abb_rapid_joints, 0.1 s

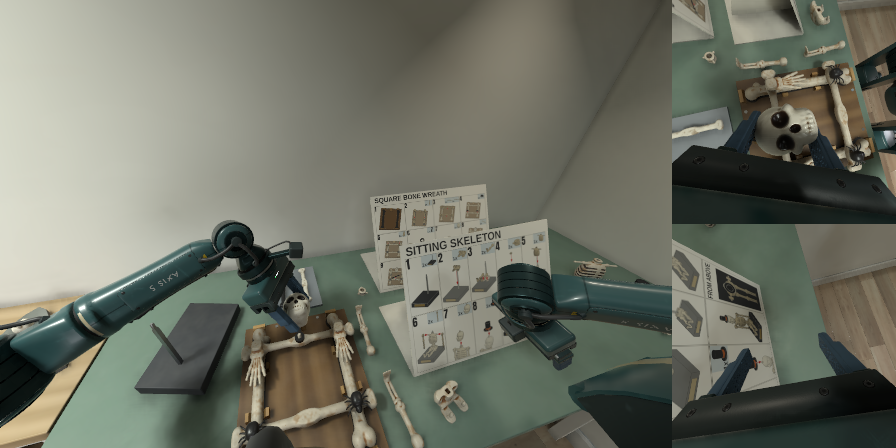R joints 62 93 -85 137 -129 100 139, 261 -464 137, -2 -57 -82, -100 2 1, 92. L joints 65 23 -69 93 -90 82 -51, 426 -16 150, -20 -45 -87, -91 41 0, 64. Torso joints 492. Base. Camera 115 -21 570, 81 -21 -55, -25 -97 0
T_ROB_R: MoveAbsJ [62.4,93.2,-85.1,137.2,-128.9,100.3,138.6], vmax, fine, tool0;
T_ROB_R: g_MoveTo 92.0;
T_ROB_L: MoveAbsJ [65.4,23.0,-69.1,92.8,-89.7,82.0,-50.5], vmax, fine, tool0;
T_ROB_L: g_MoveTo 63.8;
Set_torso [491.7];
Set_base [0.0,0.0,0.0];

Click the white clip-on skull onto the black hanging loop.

T_ROB_R: MoveAbsJ [62.4,93.2,-85.1,137.3,-128.9,100.4,138.7], vmax, fine, tool0;
T_ROB_L: MoveAbsJ [64.6,23.5,-69.4,93.1,-90.2,81.4,-50.9], vmax, fine, tool0;
T_ROB_L: g_MoveTo 53.9;
Set_base [0.1,-0.2,0.0];
